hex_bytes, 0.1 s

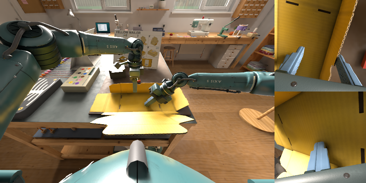R 53 384 329, -63 78 1, 78 63 1, 0. L -13 325 410, 0 100 -5, -2 5 100, 67. Base. Head 0 42. Camera 408, 0 67 75, 100 0 0

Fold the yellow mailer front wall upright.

800800800800800800FEF8028857F180080080065C800800800800800
